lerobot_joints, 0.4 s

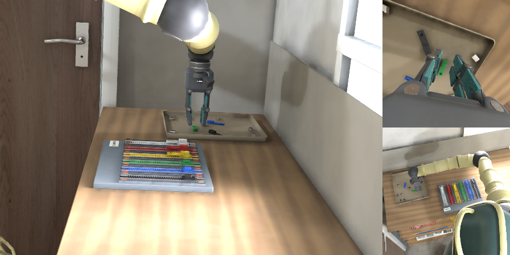R joints 62 43 96 92 69 78 -8, 755 -210 49, 1 0 -100, -86 51 -1, 28. Torso joints 832. Base. Camera -390 -1676 509, 59 77 -26, 80 -59 6
{"j1.pos": 62.5, "j2.pos": 42.7, "j3.pos": 95.6, "j4.pos": 92.2, "j5.pos": 68.7, "j6.pos": 77.7, "j7.pos": -8.4, "grip.pos": 25, "t1.pos": 831.9, "forward.pos": 0.0, "left.pos": 0.0, "turn_left.pos": 0.0}

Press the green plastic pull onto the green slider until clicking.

{"j1.pos": 61.7, "j2.pos": 42.2, "j3.pos": 95.3, "j4.pos": 91.1, "j5.pos": 68.2, "j6.pos": 76.7, "j7.pos": -6.3, "grip.pos": 25, "t1.pos": 831.9, "forward.pos": -0.1, "left.pos": 0.0, "turn_left.pos": 0.0}
